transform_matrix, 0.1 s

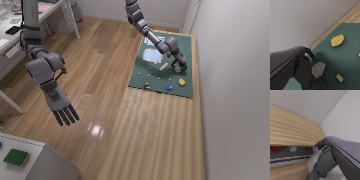R 486 -386 1040, 0 0 -100, 100 0 0, 96, tips 15 -12 123, 26 105 124, 5 106 125, -16 106 122, -40 102 103. L 505 436 844, 0 0 -100, -86 -52 0, 35, tips 15 -12 113, 24 -81 114, 5 -44 74, -11 -40 66, -27 -38 60. Base. Camera 937 -381 1654, -46 40 -79, 63 78 3
right matrix: 0.000 1.000 -0.001 0.486 1.000 0.000 -0.001 -0.386 -0.001 -0.001 -1.000 1.040; gripper: 0.096; thumb: 0.015 -0.012 0.123; index: 0.026 0.105 0.124; middle: 0.005 0.106 0.125; ring: -0.016 0.106 0.122; little: -0.040 0.102 0.103
left matrix: 0.518 -0.856 -0.001 0.505 -0.856 -0.518 0.004 0.436 -0.004 -0.001 -1.000 0.844; gripper: 0.035; thumb: 0.015 -0.012 0.113; index: 0.024 -0.081 0.114; middle: 0.005 -0.044 0.074; ring: -0.011 -0.040 0.066; little: -0.027 -0.038 0.060
base: 0.000 0.000 0.000

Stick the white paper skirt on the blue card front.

right matrix: 0.000 1.000 -0.001 0.486 1.000 0.000 0.000 -0.386 0.000 -0.001 -1.000 1.040
left matrix: 0.517 -0.856 -0.001 0.505 -0.856 -0.517 0.004 0.436 -0.004 -0.001 -1.000 0.838; thumb: 0.016 -0.012 0.113
